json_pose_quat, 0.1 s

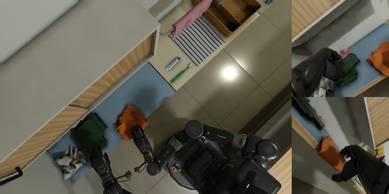R 528 145 21, 52 -43 -74, 81 -1 58, 79, tips 15 0 124, 21 93 125, 4 94 125, -13 94 122, -27 94 108. L 598 344 124, 44 -17 -88, -87 16 -47, 34, tips 14 -22 124, 21 -71 125, 4 -71 126, -13 -72 121, -28 -74 109. Base. Camera 551 66 1179, 8 -9 -99, -71 -70 0
{"right": {"position": [0.528, 0.145, 0.021], "rotation": [0.358, 0.708, 0.605, 0.063], "gripper": 0.079, "thumb": [0.015, 0.000, 0.124], "index": [0.021, 0.093, 0.125], "middle": [0.004, 0.094, 0.125], "ring": [-0.013, 0.094, 0.122], "little": [-0.027, 0.094, 0.108]}, "left": {"position": [0.598, 0.344, 0.124], "rotation": [0.122, -0.611, 0.753, -0.211], "gripper": 0.034, "thumb": [0.014, -0.022, 0.124], "index": [0.021, -0.071, 0.125], "middle": [0.004, -0.071, 0.126], "ring": [-0.013, -0.072, 0.121], "little": [-0.028, -0.074, 0.109]}, "base": [0.000, 0.000, 0.000]}

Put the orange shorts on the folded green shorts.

{"right": {"position": [0.539, 0.143, 0.014], "rotation": [0.364, 0.708, 0.601, 0.071], "gripper": 0.083, "thumb": [0.015, -0.003, 0.124], "index": [0.021, 0.096, 0.125], "middle": [0.004, 0.097, 0.125], "ring": [-0.012, 0.097, 0.122], "little": [-0.028, 0.097, 0.106]}, "left": {"position": [0.598, 0.344, 0.125], "thumb": [0.015, -0.023, 0.124], "little": [-0.028, -0.073, 0.109]}}
